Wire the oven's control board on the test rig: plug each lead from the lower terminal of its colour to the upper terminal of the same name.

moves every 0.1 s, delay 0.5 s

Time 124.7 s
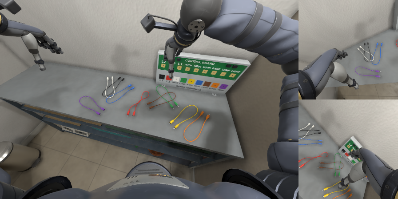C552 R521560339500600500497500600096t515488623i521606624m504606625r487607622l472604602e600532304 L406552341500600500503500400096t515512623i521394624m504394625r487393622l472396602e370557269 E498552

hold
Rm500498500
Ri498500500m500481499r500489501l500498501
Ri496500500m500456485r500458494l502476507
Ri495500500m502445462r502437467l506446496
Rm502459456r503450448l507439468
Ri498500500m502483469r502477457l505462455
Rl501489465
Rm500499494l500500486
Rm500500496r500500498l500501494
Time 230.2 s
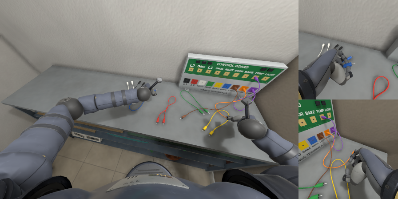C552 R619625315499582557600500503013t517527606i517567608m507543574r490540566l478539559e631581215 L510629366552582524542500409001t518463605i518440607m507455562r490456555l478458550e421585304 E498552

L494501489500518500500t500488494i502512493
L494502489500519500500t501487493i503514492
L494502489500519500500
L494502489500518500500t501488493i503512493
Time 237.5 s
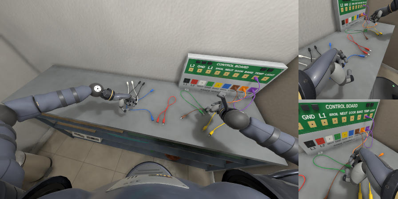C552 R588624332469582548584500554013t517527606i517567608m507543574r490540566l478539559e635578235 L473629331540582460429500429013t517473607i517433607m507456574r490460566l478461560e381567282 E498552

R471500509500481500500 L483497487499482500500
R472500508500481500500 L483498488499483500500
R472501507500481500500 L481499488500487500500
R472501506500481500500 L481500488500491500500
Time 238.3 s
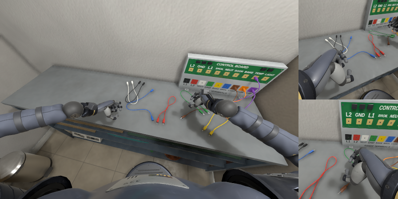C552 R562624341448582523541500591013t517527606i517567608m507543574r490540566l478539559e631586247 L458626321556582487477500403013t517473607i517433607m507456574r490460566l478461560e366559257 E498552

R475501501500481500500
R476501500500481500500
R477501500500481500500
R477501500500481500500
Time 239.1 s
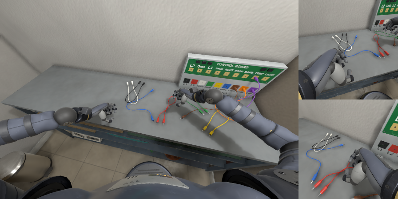C552 R539625343444582491485501599013t517527606i517567608m507543574r490540566l478539559e624590263 L453626318557582491485500401013t517473607i517433607m507456574r490460566l478461560e364558250 E498552

R483502497500481500500
R483502497500481500500
R484502497500481500500
R486502497500482500500
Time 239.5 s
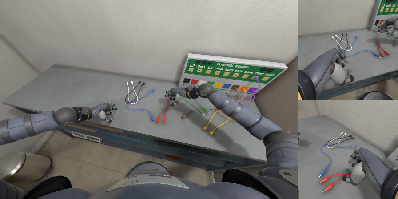C552 R530626342448582477461501592013t517527606i517567608m507543574r490540566l478539559e618593272 L453626318557582491485500401013t517473607i517433607m507456574r490460566l478461560e364558250 E498552

R487503497500482500500
R488503497500481500500
R490503497500481500500
R491503497500481500500
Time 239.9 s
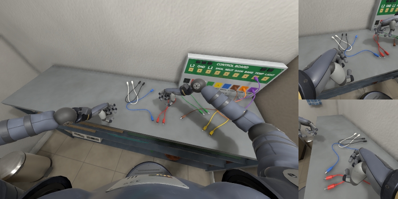C552 R522627340457582462434501575013t517527606i517567608m507543574r490540566l478539559e610596280 L453626318557582491485500401013t517473607i517433607m507456574r490460566l478461560e364558250 E498552

R491503497500481500500
R492504497500481500500
R494504498500481500500
R495504498500481500500
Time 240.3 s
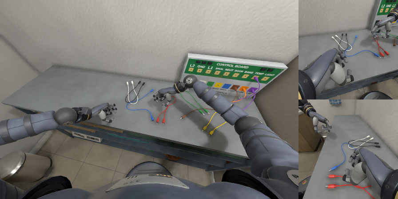C552 R517628339469582451416501554013t517527606i517567608m507543574r490540566l478539559e601597288 L453626318557582491485500401013t517473607i517433607m507456574r490460566l478461560e364558250 E498552

R493505498500482500500
R490507498500484500500
R484511497500488500500
R480514496500492500500
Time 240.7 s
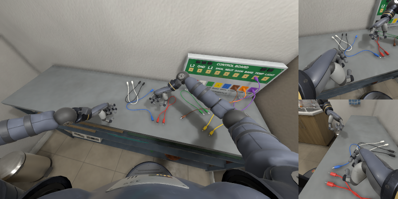C552 R514629337482582445405501532013t517527606i517567608m507543574r490540566l478539559e591596296 L453626318557582491485500401013t517473607i517433607m507456574r490460566l478461560e364558250 E498552

R484513494
R491510494
R497507495
hold
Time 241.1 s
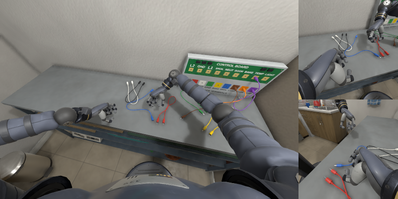C552 R511632336499581442400500502013t517527606i517567608m507543574r490540566l478539559e580594302 L453626318557582491485500401013t517473607i517433607m507456574r490460566l478461560e364558250 E498552

hold
hold
hold
hold
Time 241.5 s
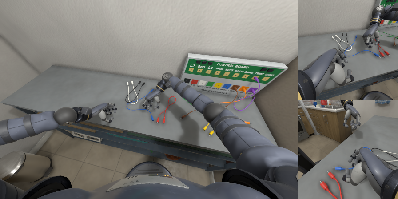C552 R505637334503581442400500495013t517527606i517567608m507543574r490540566l478539559e573596303 L453626318557582491485500401013t517473607i517433607m507456574r490460566l478461560e364558250 E498552

R501505496501493500500
R501511491501487500500
R500514487500485500500e490499503
R501514486500488500500
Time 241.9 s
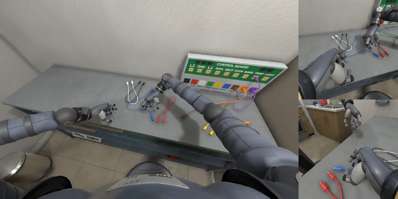C552 R504638334503581442400500495013t517527606i517567608m507543574r490540566l478539559e573596303 L453626318557582491485500401013t517473607i517433607m507456574r490460566l478461560e364558250 E498552

R503514487500493500500
R503514488
R503512491
R502509495
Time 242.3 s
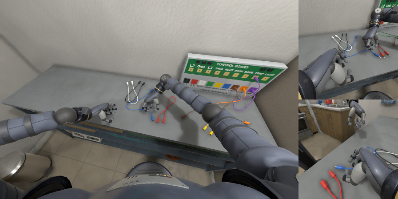C552 R505640332508582443401500486013t517527606i517567608m507543574r490540566l478539559e571596303 L453626318557582491485500401013t517473607i517433607m507456574r490460566l478461560e364558250 E498552

R500505498
R500502499
Rt500504500i500496500
Rt501505500i501495500
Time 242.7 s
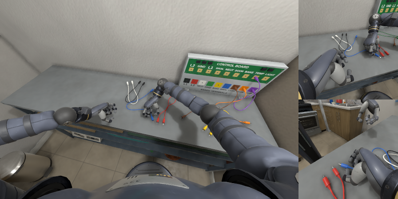C552 R506646326515582445403500474013t517527606i517567608m507543574r490540566l478539559e570598302 L453626318557582491485500401013t517473607i517433607m507456574r490460566l478461560e364558250 E498552

Ri501495500
Ri500495500
Rt500501500i500495500
Rt500501500i501495500
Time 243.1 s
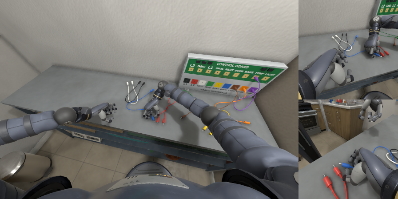C552 R506648325515582445403500474013t517527606i517567608m507543574r490540566l479539559e571599301 L453626318557582491485500401013t517473607i517433607m507456574r490460566l478461560e364558250 E498552

Rt500502500i501495500
Rt500503500i500499500
Rt500501499i500497498
Rt500505498i501494497m500500498r500500498l500501498
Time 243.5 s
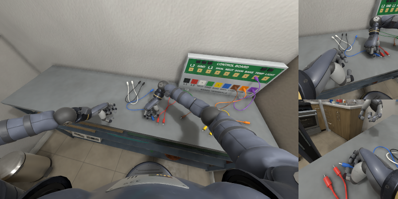C552 R506648325515582445403500474005t518532606i518562608m507543574r490540566l479539559e571599301 L453626318557582491485500401013t517473607i517433607m507456574r490460566l478461560e364558250 E498552

Rt501507496i502491495m500500497r500500497l501500497
Rt501508496m500500497r500500497l501501497
Rm500500497r500500497l501501497
Rt500508496m500500497r500500497
